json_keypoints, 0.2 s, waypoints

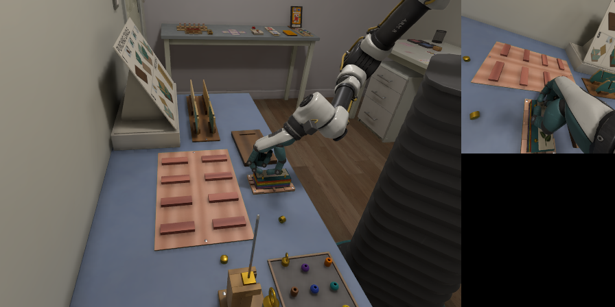R 309 -429 810, 25 11 -96, 41 -91 0, 2, tips 17 35 106, 18 59 108, 7 44 74, -10 40 66, -22 39 59. Base. Camera 892 -176 1310, -70 -44 -57, -56 82 5
{"arm": {"points": [278.7, -442.1, 925.6, 304.0, -418.9, 810.1, 313.0, -438.7, 810.1], "thumb": [17.1, 34.8, 105.9], "index": [18.2, 59.3, 107.6], "middle": [6.6, 43.6, 74.4], "ring": [-9.7, 40.5, 65.7], "little": [-21.5, 39.3, 59.4]}, "base": [0.0, 0.0, 0.000]}

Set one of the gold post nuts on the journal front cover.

{"arm": {"points": [295.3, -422.6, 939.3, 314.2, -401.8, 822.1, 320.9, -421.0, 821.6], "thumb": [17.0, 35.7, 105.9], "index": [18.2, 54.3, 107.6], "middle": [6.5, 43.7, 74.6], "ring": [-9.8, 40.4, 65.5], "little": [-21.3, 39.4, 59.5]}}
